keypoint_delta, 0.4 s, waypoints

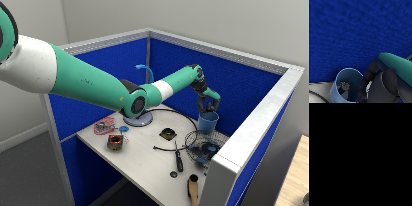R 300 604 889, -1 100 -1, 98 1 22, 0, tips 24 49 133, 28 66 135, 9 55 81. Camera 751, 3 53 85, 100 -6 0

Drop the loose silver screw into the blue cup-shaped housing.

R514527516504501503504501504t501503499i501497498m500500501
